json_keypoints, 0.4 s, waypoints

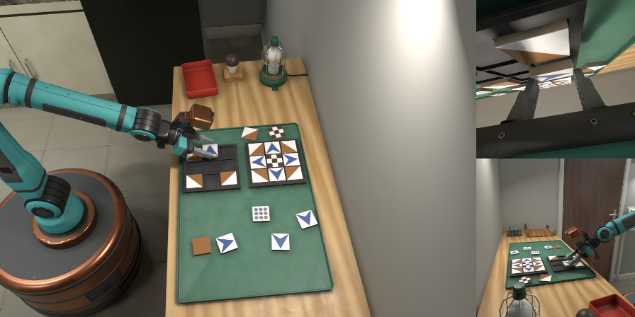R 703 14 908, 79 7 -60, -8 100 0, 49. Camera 843 -811 1935, -3 61 -80, 100 1 -3
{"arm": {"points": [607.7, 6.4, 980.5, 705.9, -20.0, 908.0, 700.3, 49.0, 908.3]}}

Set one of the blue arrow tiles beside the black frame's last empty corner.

{"arm": {"points": [607.8, 6.2, 969.7, 705.9, -17.6, 897.4, 700.5, 46.3, 897.5]}}
